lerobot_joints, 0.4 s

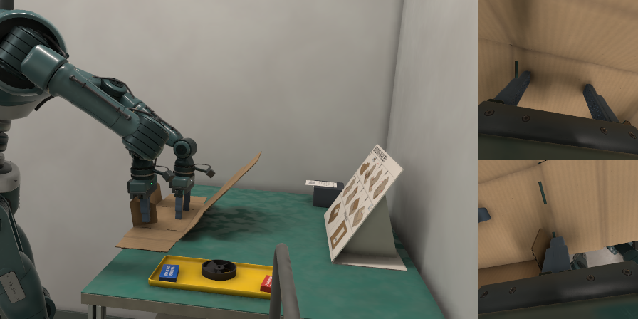R joints 55 22 -93 96 50 -77 114, 383 -50 797, 9 -1 -100, -57 -82 -4, 0. L joints 71 0 -116 41 97 -59 9, 536 45 775, 0 0 -100, -58 -81 0, 89. Torso joints 473. Base. Camera -43 -1393 1251, 47 86 -19, 88 -46 6
{"right_j1.pos": 55.1, "right_j2.pos": 22.4, "right_j3.pos": -93.4, "right_j4.pos": 95.8, "right_j5.pos": 50.4, "right_j6.pos": -77.4, "right_j7.pos": 114.2, "right_grip.pos": 0, "left_j1.pos": 70.8, "left_j2.pos": -0.3, "left_j3.pos": -116.4, "left_j4.pos": 41.3, "left_j5.pos": 96.6, "left_j6.pos": -58.6, "left_j7.pos": 8.7, "left_grip.pos": 81, "t1.pos": 472.6, "forward.pos": 0.0, "left.pos": 0.0, "turn_left.pos": 0.0}

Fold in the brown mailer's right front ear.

{"right_j1.pos": 55.1, "right_j2.pos": 15.1, "right_j3.pos": -91.1, "right_j4.pos": 84.7, "right_j5.pos": 56.2, "right_j6.pos": -77.5, "right_j7.pos": 108.7, "right_grip.pos": 0, "left_j1.pos": 69.7, "left_j2.pos": -0.9, "left_j3.pos": -116.5, "left_j4.pos": 39.6, "left_j5.pos": 96.5, "left_j6.pos": -58.0, "left_j7.pos": 7.9, "left_grip.pos": 81, "t1.pos": 472.1, "forward.pos": 0.0, "left.pos": -0.1, "turn_left.pos": 0.0}
